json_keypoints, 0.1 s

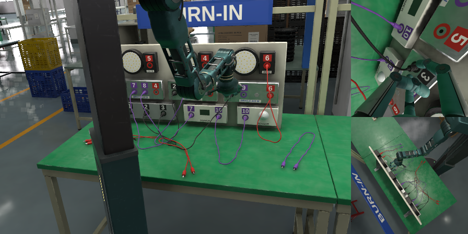R 491 306 189, 47 56 -68, 43 52 73, 38, tips 0 30 106, 22 13 152, -22 13 152. Base. Camera -232 -895 676, 32 87 -39, 93 -37 -7
{"arm": {"points": [434.7, 238.4, 270.9, 478.6, 291.1, 168.3, 503.5, 321.2, 210.6], "thumb": [0.0, 29.9, 106.0], "index": [22.3, 12.9, 152.4], "middle": [-22.2, 12.8, 152.1]}, "base": [0.0, 0.0, 0.000]}

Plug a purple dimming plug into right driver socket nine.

{"arm": {"points": [410.3, 209.0, 288.4, 457.3, 264.9, 188.9, 481.3, 293.1, 232.6], "index": [22.3, 12.5, 152.4], "middle": [-22.2, 12.4, 152.2]}, "base": [0.2, 0.0, 0.000]}
